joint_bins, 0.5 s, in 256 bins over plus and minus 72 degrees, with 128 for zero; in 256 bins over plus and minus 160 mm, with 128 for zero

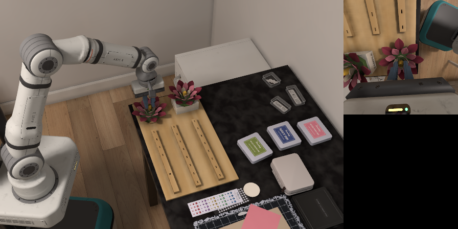R joints -38 19 107 0 55 -76, 442 303 71, 0 0 -100, -91 -41 0, 15. Torso joints 290. Base. Camera 642 -741 1258, -7 64 -76, 100 9 -2

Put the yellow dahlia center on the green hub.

128 129 128 128 127 128 28 128 128 128 128
